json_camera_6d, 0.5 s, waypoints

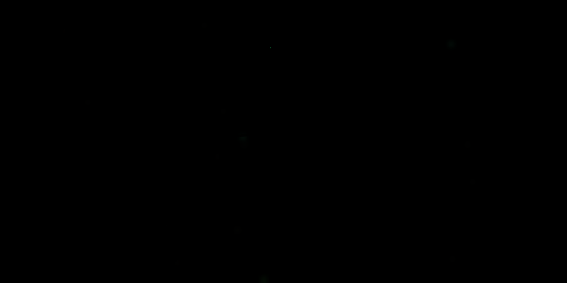R 181 -348 975, -37 34 87, 88 -18 44, 0. Camera 1320, 3 -90 -44
{"arm": {"position": [0.181, -0.348, 0.975], "rotation": [-0.309, -0.923, 0.231, 0.877, -0.183, 0.445], "gripper": 0.000}}

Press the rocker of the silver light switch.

{"arm": {"position": [0.194, -0.327, 0.933], "rotation": [-0.310, -0.923, 0.229, 0.877, -0.184, 0.444], "gripper": 0.053}}
